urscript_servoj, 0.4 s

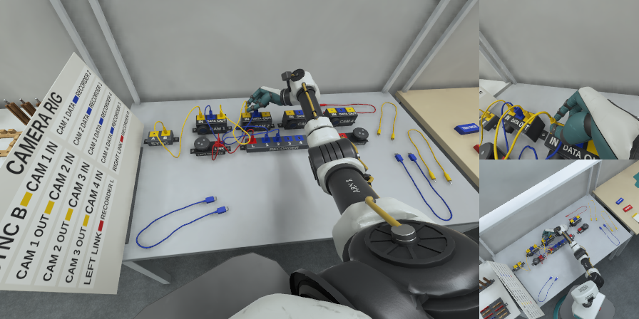R joints 46 35 50 79 -65 1, 638 -398 877, 17 79 -59, 98 -21 -1, 0, tips 16 36 124, 16 57 126, 7 45 65, -10 43 58, -22 41 53. Torso joints 311. Base. Head -29 50. Camera 88 -42 1403, 52 -31 -80, -48 -88 3
servoj([0.8023, 0.6156, 0.8721, 1.3828, -1.1420, 0.0147])
rq_move(255)
set_thumb([0.016, 0.036, 0.124])
set_index([0.016, 0.057, 0.126])
set_middle([0.007, 0.045, 0.065])
set_ring([-0.010, 0.043, 0.058])
set_little([-0.022, 0.041, 0.053])
set_torso([0.311])
set_base([0.000, 0.000, 0.0000])
set_head([-0.4993, 0.8669])

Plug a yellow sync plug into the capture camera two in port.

servoj([0.8112, 0.6110, 0.8417, 1.3858, -1.1390, -0.0092])
set_thumb([0.016, 0.047, 0.121])
set_index([0.017, 0.046, 0.121])
set_middle([0.007, 0.045, 0.064])
set_little([-0.022, 0.042, 0.052])
